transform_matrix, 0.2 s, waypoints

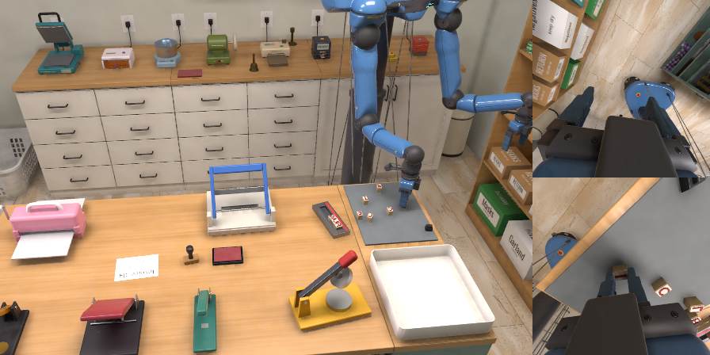R 488 -238 34, 0 0 -100, 64 -77 0, 25. L 451 395 101, 0 0 -100, 0 -100 0, 94. Base. Camera 1580 -1398 1266, -72 36 -60, 44 90 0
right matrix: 0.767 0.642 0.001 0.488 0.642 -0.767 0.000 -0.238 0.001 0.001 -1.000 0.034; gripper: 0.025
left matrix: 1.000 0.000 0.000 0.451 0.000 -1.000 0.000 0.395 0.000 0.000 -1.000 0.101; gripper: 0.094
base: 0.000 0.000 0.000

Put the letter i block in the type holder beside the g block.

right matrix: 0.767 0.642 0.002 0.488 0.642 -0.767 0.000 -0.238 0.001 0.001 -1.000 0.039; gripper: 0.000
